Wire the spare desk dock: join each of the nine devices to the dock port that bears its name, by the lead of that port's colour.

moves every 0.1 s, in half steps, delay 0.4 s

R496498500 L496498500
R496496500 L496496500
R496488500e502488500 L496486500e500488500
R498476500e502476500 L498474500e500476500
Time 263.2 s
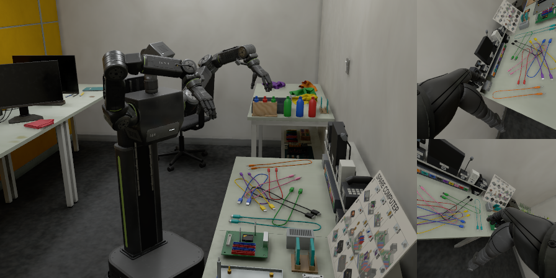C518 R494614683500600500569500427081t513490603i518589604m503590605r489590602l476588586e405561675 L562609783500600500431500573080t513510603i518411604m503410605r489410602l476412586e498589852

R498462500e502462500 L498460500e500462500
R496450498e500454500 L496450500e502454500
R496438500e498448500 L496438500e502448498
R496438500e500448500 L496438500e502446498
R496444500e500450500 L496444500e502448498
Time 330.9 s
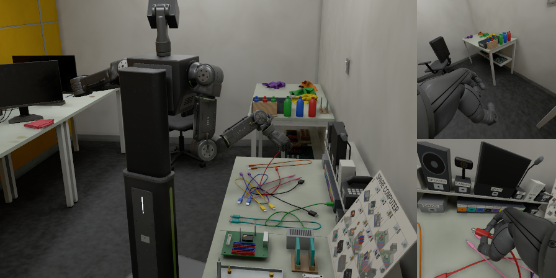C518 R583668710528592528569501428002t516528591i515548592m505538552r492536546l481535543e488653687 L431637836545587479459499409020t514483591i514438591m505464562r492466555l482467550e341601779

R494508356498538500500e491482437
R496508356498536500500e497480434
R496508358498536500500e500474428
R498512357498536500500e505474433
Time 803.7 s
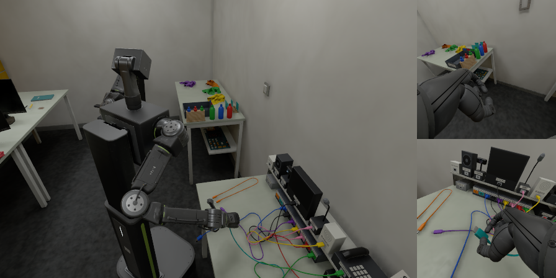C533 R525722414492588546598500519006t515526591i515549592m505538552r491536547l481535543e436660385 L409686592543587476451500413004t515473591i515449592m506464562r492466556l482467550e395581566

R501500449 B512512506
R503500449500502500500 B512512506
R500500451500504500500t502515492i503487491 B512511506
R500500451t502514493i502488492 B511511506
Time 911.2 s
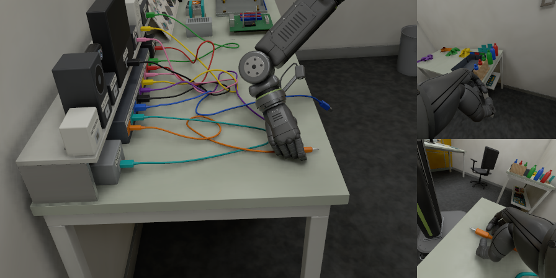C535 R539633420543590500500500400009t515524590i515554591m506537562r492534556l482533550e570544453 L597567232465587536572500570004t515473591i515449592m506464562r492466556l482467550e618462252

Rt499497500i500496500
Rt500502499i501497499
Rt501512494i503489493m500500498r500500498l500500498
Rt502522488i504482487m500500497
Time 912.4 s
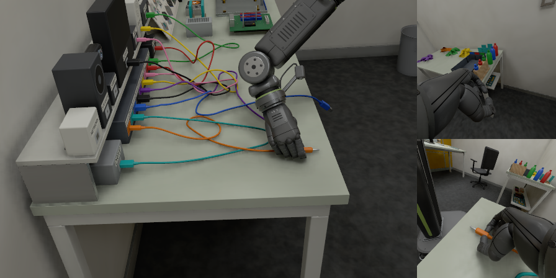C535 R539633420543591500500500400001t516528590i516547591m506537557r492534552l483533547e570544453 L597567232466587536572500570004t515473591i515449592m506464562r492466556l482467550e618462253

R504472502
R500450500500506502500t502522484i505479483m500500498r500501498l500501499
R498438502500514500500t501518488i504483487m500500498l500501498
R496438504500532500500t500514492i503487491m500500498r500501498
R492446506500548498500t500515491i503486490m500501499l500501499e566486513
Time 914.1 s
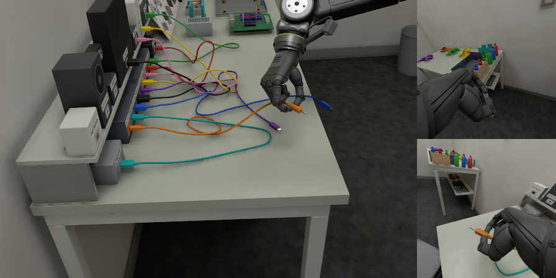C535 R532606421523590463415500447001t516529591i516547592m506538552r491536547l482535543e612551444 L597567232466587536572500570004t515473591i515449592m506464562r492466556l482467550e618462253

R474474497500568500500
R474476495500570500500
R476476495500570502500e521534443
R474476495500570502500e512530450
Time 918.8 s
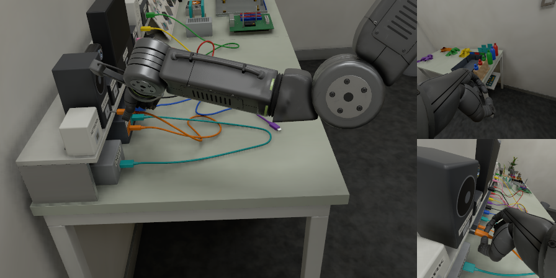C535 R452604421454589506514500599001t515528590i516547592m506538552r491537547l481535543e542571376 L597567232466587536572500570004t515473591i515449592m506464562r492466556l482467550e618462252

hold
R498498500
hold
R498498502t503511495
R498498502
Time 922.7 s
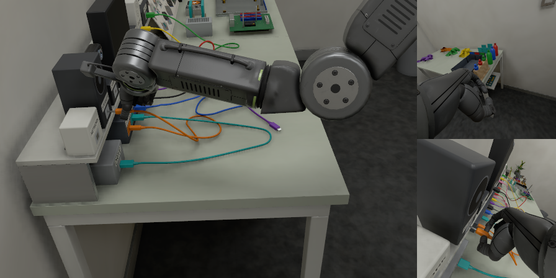C535 R451604421468595502505499600001t516528590i517546592m506538552r491537546l481535543e538569378 L597567232466587536572500570004t515473591i515449592m506464562r492466556l482467550e618462252

R498498500e492494492
Re491490488
R498498500
R496498502
R494498502
hold
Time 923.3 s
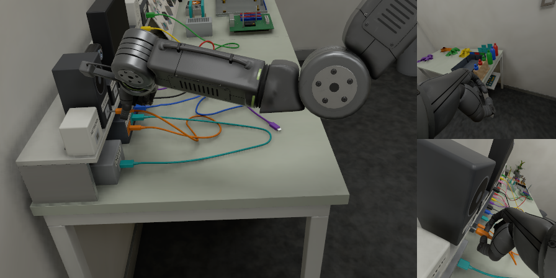C535 R451604421468595502505500600001t516528590i517546592m506538552r491537546l481535543e538568377 L597567232466587536572500570004t515473591i515449592m506464562r492466556l482467550e618462252

hold
Rt503513493i501488491
Rt503512494i501489492
Ri501489493
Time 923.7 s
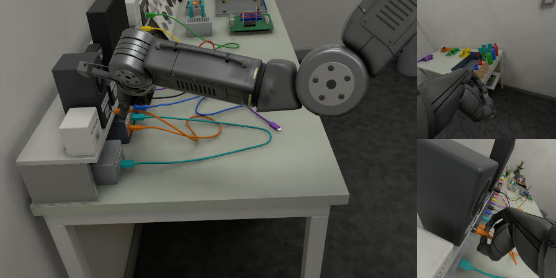C535 R450604421468595502505500600001t516528590i517546592m506538552r491537546l481535543e537567377 L597567232465587536572500570004t515473591i515449592m506464562r492466556l482467550e618462252

Rt503515492i502488492
Rt503518490i503486491
Rt503520487i504484488
Rt503521487i504483487
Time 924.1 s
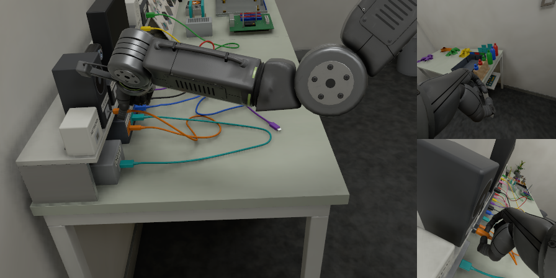C535 R450604421468595502505499600002t516528591i516546591m506538552r491537546l481535543e537567377 L597567232465587536572500570004t515473591i515449592m506464562r492466556l482467550e618462252

Rt503523485i504481485
Rt503525482i505480483
hold
hold
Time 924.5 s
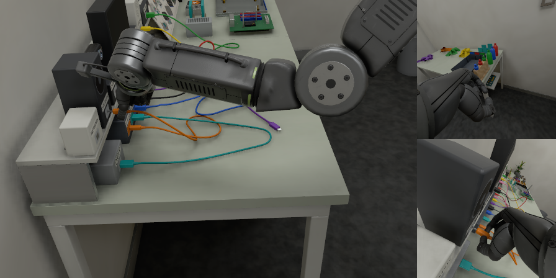C535 R450604421468595502505499600001t516528591i516546591m506538552r491537546l481535543e537567377 L597567232465587536572500570004t515473591i515449592m506464562r492466556l482467550e618462252

Rt504525482
hold
Rt504525481i506479481
R502496504500502506500t504526480i506478480
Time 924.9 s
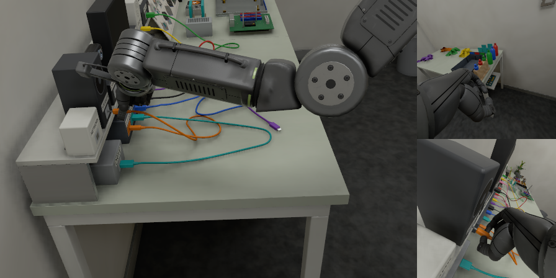C535 R450604421468595502505499600001t516528591i516546591m506538552r491537546l481535543e537567377 L597567232466587536572500570004t515473591i515449592m506464562r492466556l482467550e618462252

R500496506499502512500
R498496506501502512500
R492496506502502510500
R488496503
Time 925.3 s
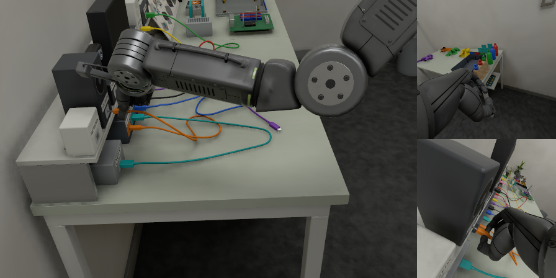C535 R450604421468595502505499600000t516529590i516546591m506538552r491537546l481535543e537567377 L597567232466587536572500570004t515473591i515449592m506464562r492466556l482467550e618462252

R486496501500504504500
hold
hold
R496496502500500502500
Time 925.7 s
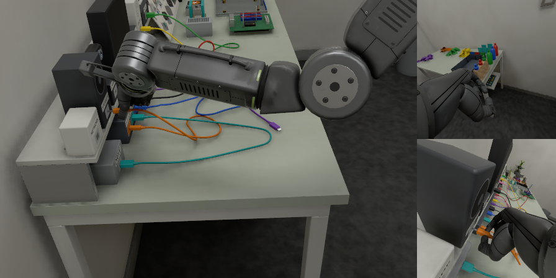C535 R449604421462593503506499600000t514530590i516546592m506538552r491537546l481535543e538568377 L597567232465587536572500570004t515473591i515449592m506464562r492466556l482467550e618462252

hold
hold
hold
hold
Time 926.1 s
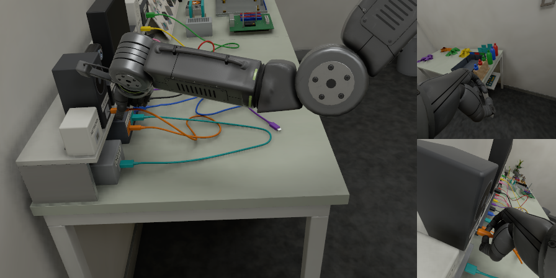C535 R448604421462592504508499600000t514530590i516546592m506538552r491537546l481535543e537567377 L597567232466587536572500569004t515473591i515449592m506464562r492466556l482467550e618462252

hold
R498494500
R498494500500502502500
R498494496500506504500
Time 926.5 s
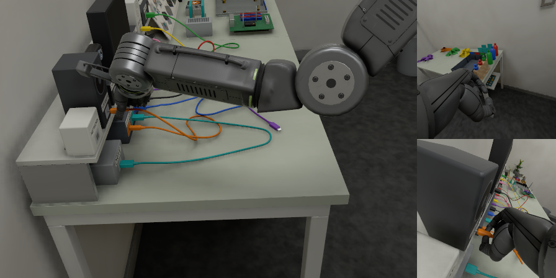C535 R448604422461592503507499600000t514530590i516546592m506538552r491537546l481535543e537567377 L597567232465587536572500570004t515473591i515449592m506464562r492466556l482467550e618462252

R496494494500510506500
R494494494500510506500
R490494496502508504500
R484494495502504504500t508524482i507477479
R482494495
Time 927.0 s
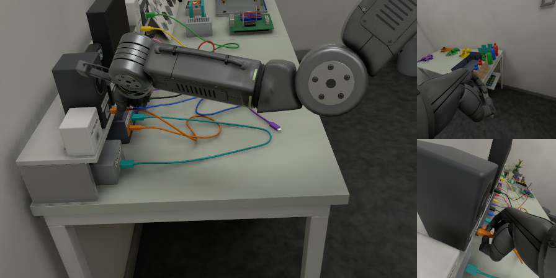C535 R448604421461592504510499600000t514530590i516547592m506538552r491537546l481535543e537567377 L597567232466587536572500570004t515473591i515449592m506464562r492466556l482467550e618462252

hold
hold
R492492498500500502500
hold
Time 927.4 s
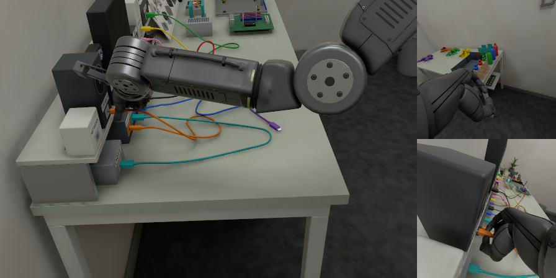C535 R447604421459591507514499599000t513531589i515547592m506538552r491537546l481535543e535566377 L597567232465587536572500569004t515473591i515449592m506464562r492466556l482467550e618462252

hold
R496494500t506516490i504482487
R500496500t502504498i501495498
R502496500t500499500i500501500
Rt500499500
Rt501498499i500501499
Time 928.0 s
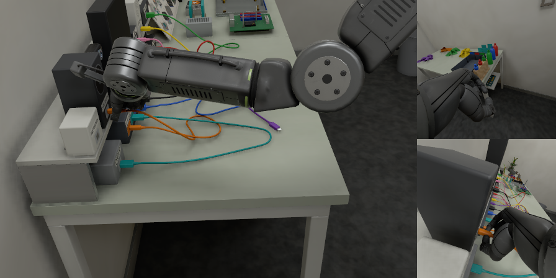C535 R446604421459591507515500599000t513531589i515547592m506538552r491537546l481535543e535566377 L597567232465587536572500569004t515473591i515449592m506464562r492466556l482467550e618462252

R502498498t500497500i500501499
R510486498t500493501i499506499m500499502r500499501l500500501
R520472499500496500500t500490502i499511499m500499506r500498505l501498503
R540462502500490502500t501493501i499510499m500499507r500499504l501498504
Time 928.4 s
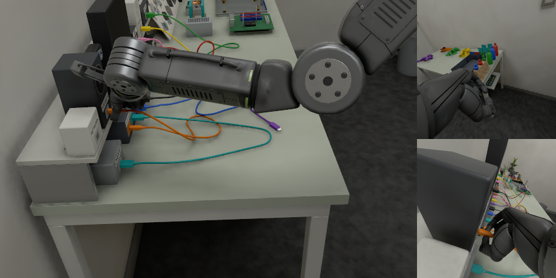C535 R446604420458591507514499599003t513529589i515550592m506538552r491537546l481535543e535566376 L597567232466587536572500570004t515473591i515449592m506464562r492466556l482467550e618462252

R558460503500480502500i500504500m500499506r500499506l501499503
R582456502500466504500m500500504r500500503
R600454502500454504500r500500503l500500501
R600464506500442502500i500499500l500500501
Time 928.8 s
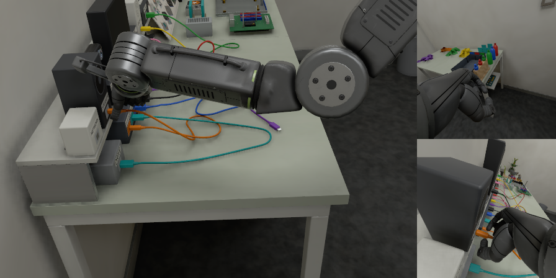C535 R449600420458590505512500599015t513520591i514560591m506536558r492535550l482533545e538568375 L597567232466587536572500570004t515473591i515449592m506464562r492466556l482467550e618462252

R590478510500434498500m500500501l500500501
R574494511502430494500r500500501l500500501
R566502513502430492500l500500501
R560506513504430492500r500499501l501500501
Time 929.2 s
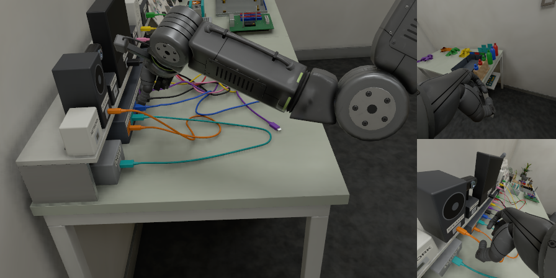C535 R465593420456589494486500599016t514519590i514560591m506536561r492535554l482533547e555577374 L597567232466587536572500570004t515473591i515449592m506464562r492466556l482467550e618462252

R560504513504430494500l501500501e576514603
R560504513504430494500l501500501e588500638
R562504513504430494500l500500501e595478664
R562506511504430494500l500500501e596452676
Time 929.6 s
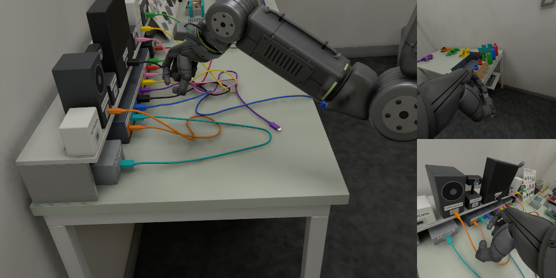C535 R478593422467592477442499581016t514519590i514559591m506536562r492534555l482533549e569583385 L597567232466587536572500569004t515473591i515449592m506464562r492466556l482467550e618462252

R562506511504430494500e591428674
R562508509504430496500e575418651
R560506509504430496500e559422613
R560506509504430496500e545434580
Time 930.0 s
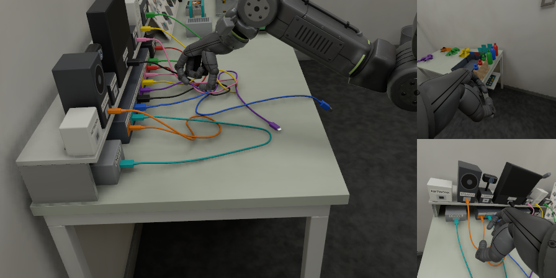C535 R489593423482594470413499550016t514519590i514559591m506536562r492534555l482533550e586580411 L597567232465587536572500569004t515473591i515449592m506464562r492466556l482467550e618462252

R560506509506430498500
R562506509506430500500
R562506511506430500500
R562506511506430500500
